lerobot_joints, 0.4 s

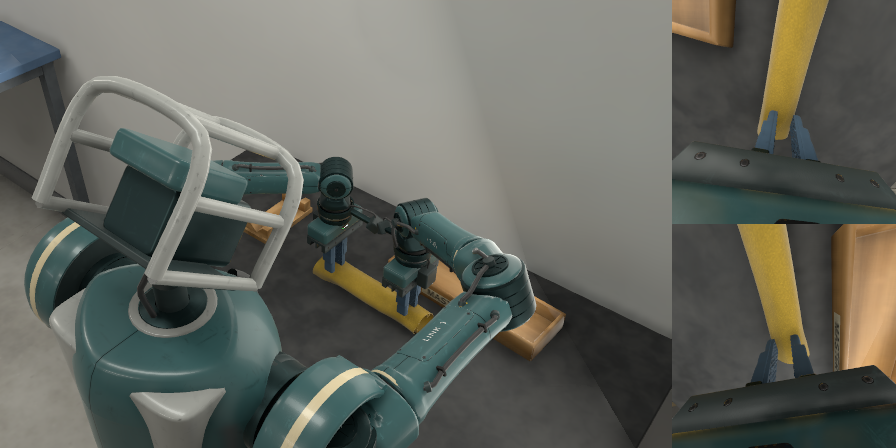R joints 96 8 -114 71 -76 70 -29, 520 -20 49, 0 1 -100, 100 -3 0, 20. L joints 75 31 -80 83 77 -90 -42, 523 158 49, 0 1 -100, -100 3 0, 20. Torso joints 414. Base. Camera -323 -525 1050, 60 48 -64, 63 -78 1
{"right_j1.pos": 96.0, "right_j2.pos": 8.1, "right_j3.pos": -114.3, "right_j4.pos": 70.9, "right_j5.pos": -75.7, "right_j6.pos": 69.9, "right_j7.pos": -29.4, "right_grip.pos": 18, "left_j1.pos": 74.9, "left_j2.pos": 31.4, "left_j3.pos": -80.4, "left_j4.pos": 82.6, "left_j5.pos": 76.7, "left_j6.pos": -90.3, "left_j7.pos": -41.9, "left_grip.pos": 18, "t1.pos": 414.5, "forward.pos": 0.0, "left.pos": 0.0, "turn_left.pos": 0.0}

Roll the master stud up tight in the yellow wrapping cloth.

{"right_j1.pos": 95.5, "right_j2.pos": 8.0, "right_j3.pos": -114.6, "right_j4.pos": 70.7, "right_j5.pos": -75.9, "right_j6.pos": 69.5, "right_j7.pos": -29.4, "right_grip.pos": 18, "left_j1.pos": 74.4, "left_j2.pos": 31.0, "left_j3.pos": -80.7, "left_j4.pos": 81.6, "left_j5.pos": 76.7, "left_j6.pos": -90.0, "left_j7.pos": -42.4, "left_grip.pos": 18, "t1.pos": 414.0, "forward.pos": -0.1, "left.pos": 0.2, "turn_left.pos": 0.0}
